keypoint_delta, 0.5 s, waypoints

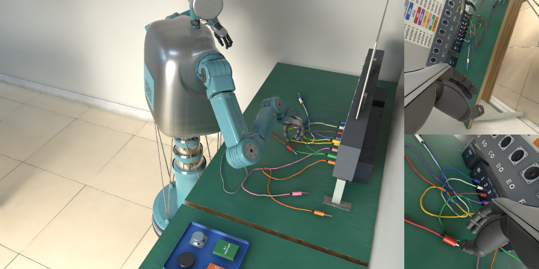R 346 1042 1282, 5 100 -5, 96 -4 28, 25, tips 15 27 124, 21 67 125, 4 67 125. L 86 911 1948, 25 94 23, -67 0 74, 24, tips 15 -27 124, 21 -66 125, 4 -66 125. Base. Camera 1114, -3 62 79, 100 4 0

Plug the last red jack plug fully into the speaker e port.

R499508500498500499506500501t500500500i500501500m500500500 L500500500497500503503500496t500500500i500500500m500500500 B500500500
